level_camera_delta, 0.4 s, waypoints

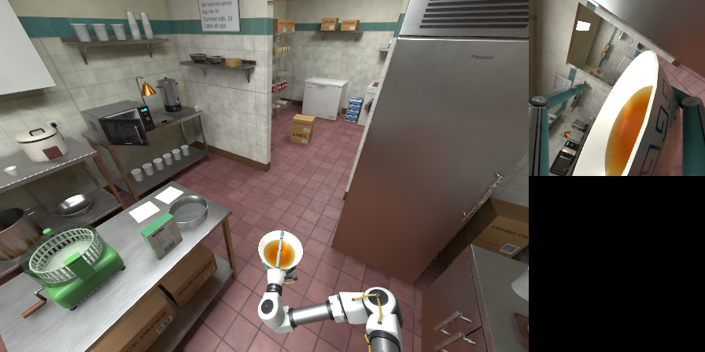R 78 823 576, 19 4 98, -1 100 -4, 140, tips 0 -76 199, 66 38 199, -66 38 200. Base. Head 0 36. Camera 984, 0 59 81, 100 0 0

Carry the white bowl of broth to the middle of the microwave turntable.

R500499500499500500485t500499500i496496501m507495501 B516491505 E499500
